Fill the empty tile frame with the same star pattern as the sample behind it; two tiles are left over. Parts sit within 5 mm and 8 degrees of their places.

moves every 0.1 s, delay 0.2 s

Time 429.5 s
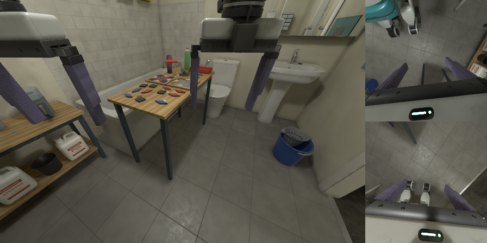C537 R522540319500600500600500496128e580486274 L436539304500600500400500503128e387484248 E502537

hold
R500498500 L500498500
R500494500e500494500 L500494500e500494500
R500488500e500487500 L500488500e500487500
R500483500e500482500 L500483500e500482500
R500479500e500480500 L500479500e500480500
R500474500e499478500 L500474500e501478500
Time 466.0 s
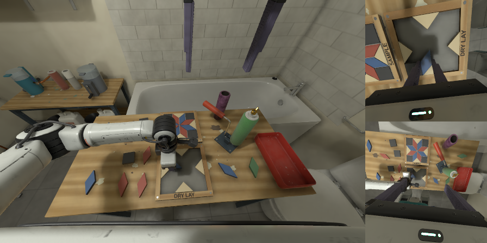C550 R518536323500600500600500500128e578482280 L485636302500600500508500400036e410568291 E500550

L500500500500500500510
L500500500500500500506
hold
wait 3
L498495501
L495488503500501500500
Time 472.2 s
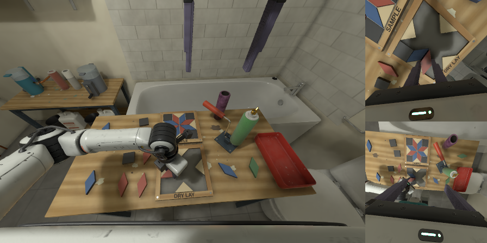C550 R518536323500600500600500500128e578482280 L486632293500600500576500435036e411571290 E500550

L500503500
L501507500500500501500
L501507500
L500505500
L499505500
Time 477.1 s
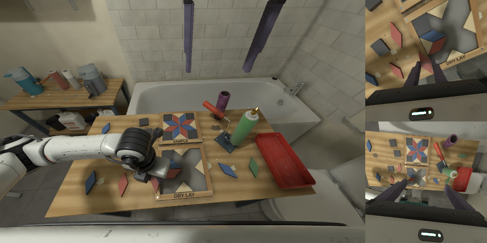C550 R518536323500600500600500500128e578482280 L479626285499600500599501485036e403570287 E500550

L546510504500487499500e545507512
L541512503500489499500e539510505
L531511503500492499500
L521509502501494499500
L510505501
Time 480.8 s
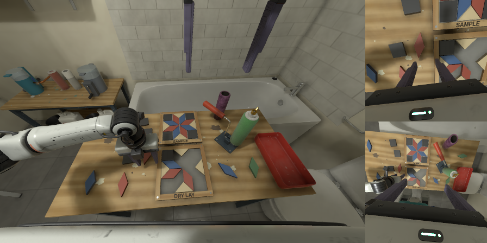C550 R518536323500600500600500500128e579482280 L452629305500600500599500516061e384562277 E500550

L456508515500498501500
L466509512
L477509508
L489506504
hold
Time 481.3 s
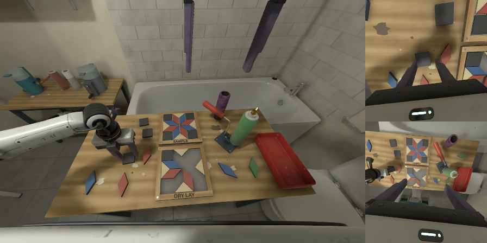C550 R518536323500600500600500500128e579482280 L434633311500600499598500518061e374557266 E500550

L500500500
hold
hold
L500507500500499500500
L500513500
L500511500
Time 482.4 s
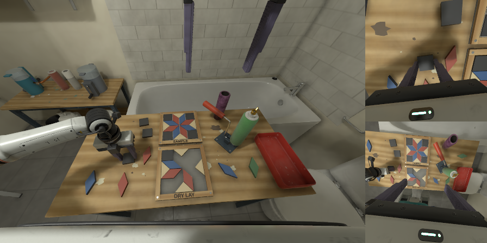C550 R518536323500600500600500500128e578482280 L433638311500600500598501519053e375559266 E500550

L499501500500500500495
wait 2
L500499499
L505488496
L512475493500501499500
L521471487500502500500e503493509
L529474482500503500500e508496514
L536481478500503500500e515502519
L542489474499503500500
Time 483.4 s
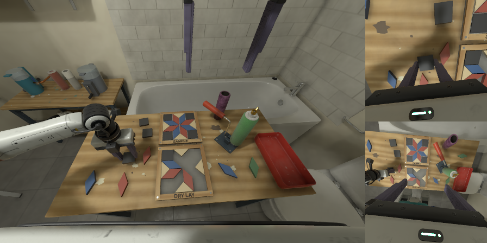C550 R518536323500600500600500500128e578482280 L442627306500600500599500516053e376557269 E500550

L544497472499503500500
L545502472500503499500
L544506472500502499500
L542509472499502500500
L539512476500503499500
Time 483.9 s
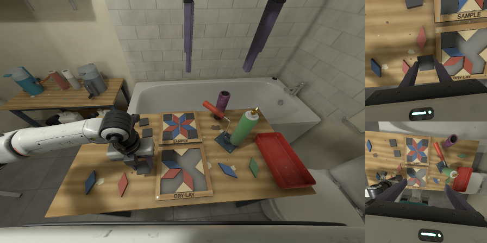C550 R518536323500600500600500500128e578482280 L463625292500600500599500511053e391564282 E500550

L533513480500502499500
L524511485
L516508490500501500500
L508505494
hold
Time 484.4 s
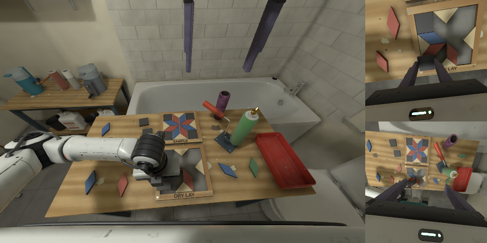C550 R518536323500600500600500500128e578482280 L481631281500600500600500508053e407573287 E500550

hold
hold
L500503500
L500507500
L499509500
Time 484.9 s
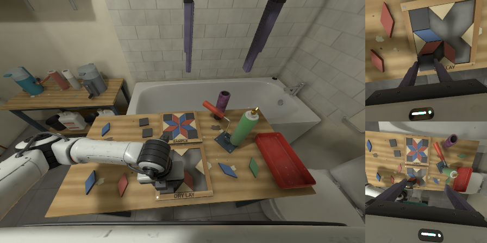C550 R518536323500600500600500500128e578482280 L482632281500600500600500508053e407574287 E500550

L500508501
L500506500
L500504500
hold
hold
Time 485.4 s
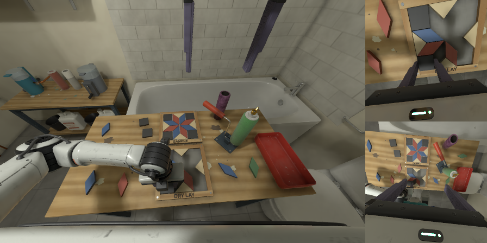C550 R518536323500600500600500500128e578482280 L482636281500600500600500508053e407575286 E500550

hold
L500500500500500500510
L500500500500500500506
hold
hold
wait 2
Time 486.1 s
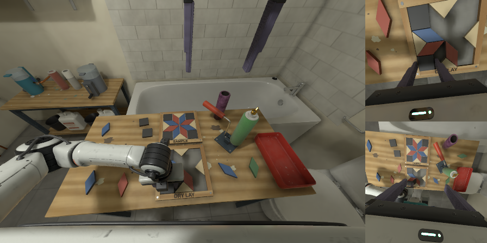C550 R518536323500600500600500500128e578482280 L482636281500600500600500508059e407575286 E500550

L498496500
L494487500500498500500
L485482501500496500500
L473483502500494500500
L462486502500493500487e461482485
L454489502500493500500
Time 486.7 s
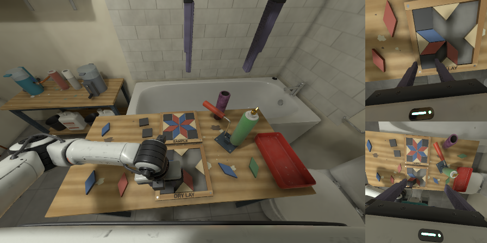C550 R518536323500600500600500500128e578482280 L475630281500600500599500513059e400572284 E500550

L450492503500492500500
L447495503499491500500
L446498502499491501500
L446500503500491501500
L446502503500491500500
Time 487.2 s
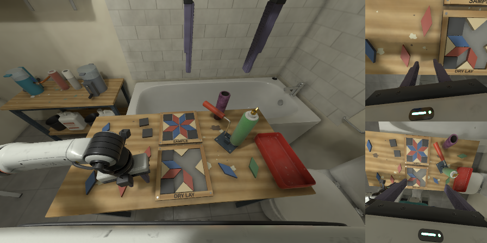C550 R518536323500600500600500500128e579482280 L447626282500600500596500529046e374559265 E500550

L446504503500491500500
L446506503500491501500
L447507503500492501500
L450508502500493501500
L454509503500494500500
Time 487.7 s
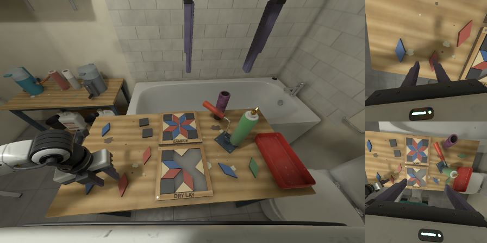C550 R518536323500600500600500500128e579482280 L418629284500600500590500544046e361543239 E500550

L463510502500495500500
L474510501500497501500
L486507500500498501500
L494503501
hold
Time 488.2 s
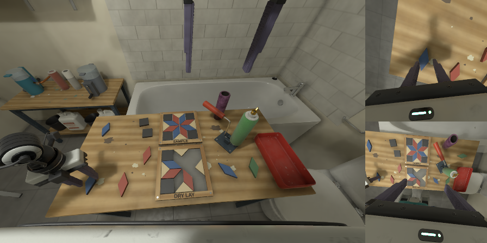C550 R518536323500600500600500500128e579482280 L401633285500600500586500551046e360536230 E500550

hold
hold
L501506500
L501512500
L500511499
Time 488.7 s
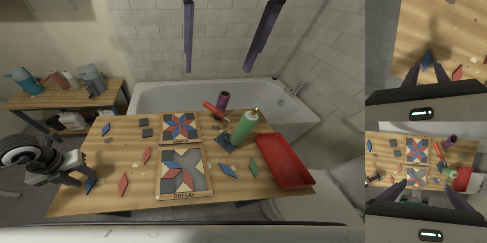C550 R518536323500600500600500500128e578482280 L400634285500600500586500551046e359536230 E500550

L499507499500500500487
L500504500
hold
hold
L500500500
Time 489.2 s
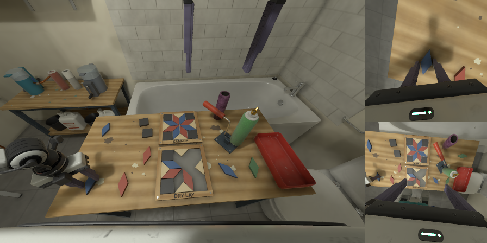C550 R518536323500600500600500500128e579482280 L400638285500600500586500551046e360538231 E500550

hold
hold
hold
L501498500
L507486500500501500500
L514474500500503500495
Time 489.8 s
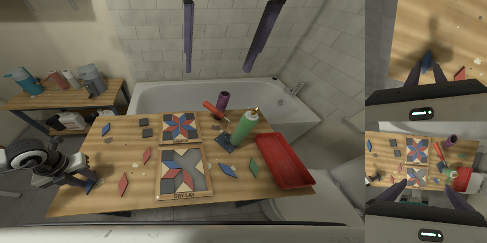C550 R518536323500600500600500500128e579482280 L401637285500600500586500551036e360538231 E500550

L524472500500504500500
L533477501500505500500
L541487501500506500500
L547495501500506500500e508525537
L551501501500507500500e513528545
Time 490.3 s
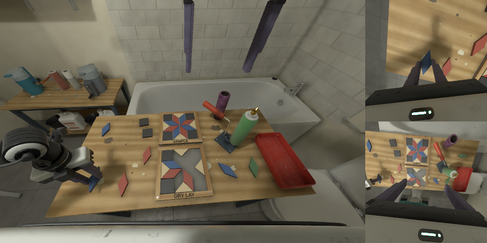C550 R518536323500600500600500500128e579482280 L415626285500600500590500544036e360541237 E500550

L553504501500508499500
L554506501499508499500
L554505500499508499500
L554503501500508499500
L554500501501508500500
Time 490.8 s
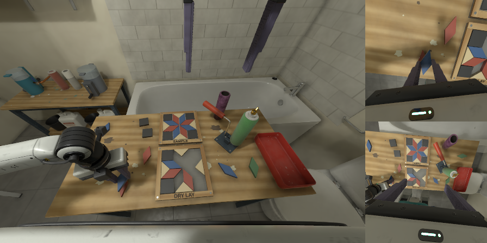C550 R518536323500600500600500500128e578482280 L447628286500600499596500529036e373558263 E500550

L554499500500508500500e548520543
L554498500500508499500e552515538
L553498501500507499500e551512532
L551500501500507499500
L546504501501506499500
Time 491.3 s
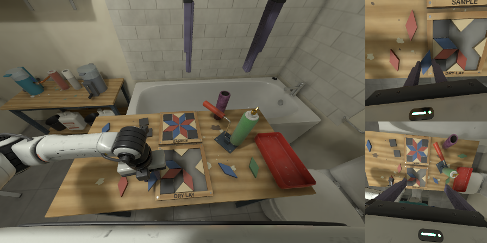C550 R518536323500600500600500500128e578482280 L473627286500600499599501516036e399569285 E500550

L539507500501505499500
L529509500500504499500
L519509500
L510506500500501499500
hold
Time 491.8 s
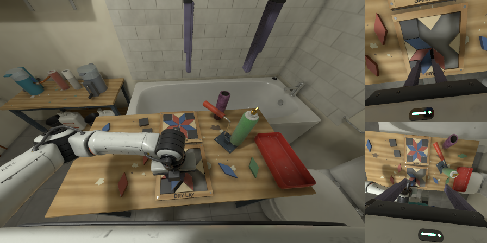C550 R518536323500600500600500500128e578482280 L493631286500600500600500508036e418573291 E500550

hold
hold
L500504500
L500508500500500501500
L500508500
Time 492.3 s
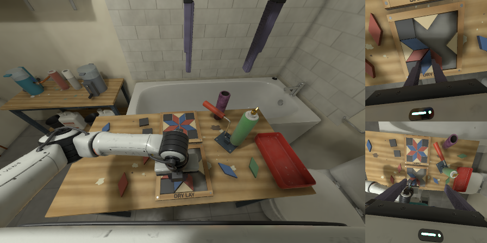C550 R518536323500600500600500500128e578482280 L493632286501600500600499508036e418574291 E500550

L500505500
L500504500
L500503500
L500502500
hold
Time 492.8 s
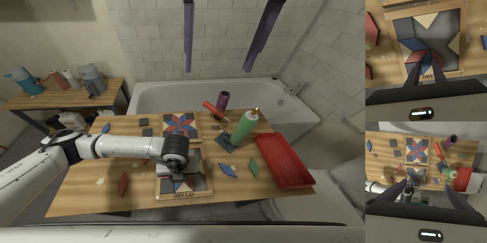C550 R518536323500600500600500500128e578482280 L493635286500600500600500508036e419575291 E500550

hold
hold
L499500500500500500510
L499500500500500500506
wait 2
L498496500500501500500
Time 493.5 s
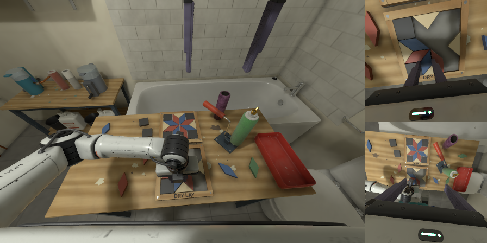C550 R518536323500600500600500500128e578482280 L493636286500600500600500507046e418575290 E500550

L495488499500502500500
L486484499500504500500
L474485498500505500500
L462488498500506500504
L453492498500507500500
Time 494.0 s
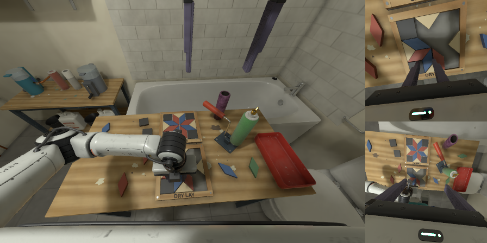C550 R518536323500600500600500500128e578482280 L488631286500600500600500503042e412571290 E500550

L449496497500507500500
L447499496499508501500
L446502497499508501500
L447505497500507500500
L449507497500506500500
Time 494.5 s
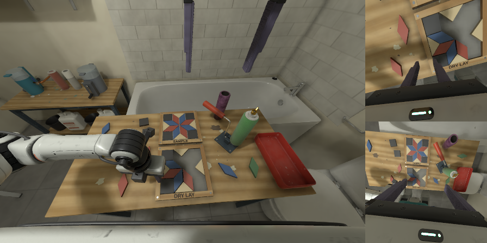C550 R518536323500600500600500500128e579482280 L459628284500600500599500488046e384563276 E500550

L454508498500506501500
L463509498500505501500
L474510498
L484507500500501501500
L493503500
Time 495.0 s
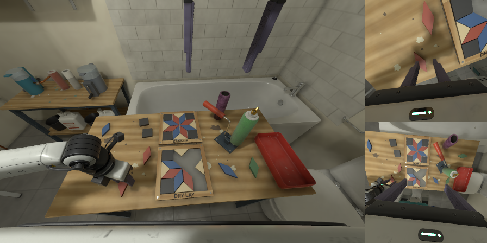C550 R518536323500600500600500500128e579482280 L437632283500600500598500479046e368553256 E500550

hold
hold
L501507500500501500500
L501513500
L501511500500501499500
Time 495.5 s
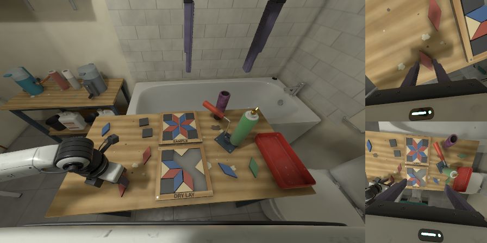C550 R518536323500600500600500500128e578482280 L435633283499600500598501478046e367553255 E500550

L500506500500501500487e500499502
L500503500500500500500
L500502501
hold
hold
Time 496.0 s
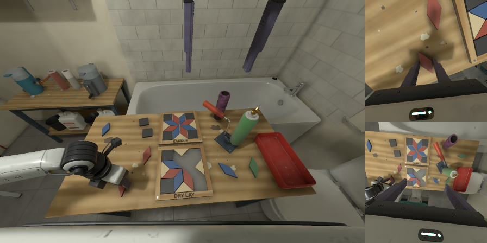C550 R518536323500600500600500500128e578482280 L435638283500600500597500477046e367554255 E500550

hold
hold
L500500499500500500495
L501498500
L506486503500499500500
L514474507500497500500
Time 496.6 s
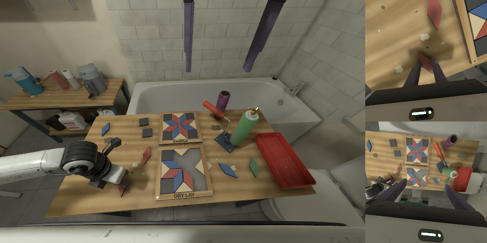C550 R518536323500600500600500500128e578482280 L435638283500600500597500477036e367554255 E500550

L525472512500495500500
L535476516499494500500
L543483520499493500500
L547491523500493500500
L549498523501492500500e544511542
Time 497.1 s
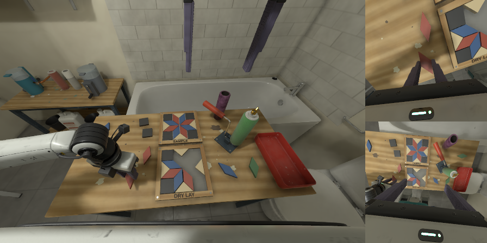C550 R518536323500600500600500500128e578482280 L450625290500600499599500486036e378557271 E500550

L549502523501492500500
L548505523501493500500
L548508523501493499500
L545511521501493499500
L540512519500495499500
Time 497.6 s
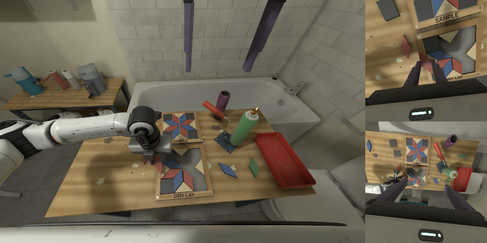C550 R518536323500600500600500500128e578481280 L479627304499600500600501502036e403563291 E500550

L530511514500496499500
L519509510
L509506505501499499500
hold
L500500500
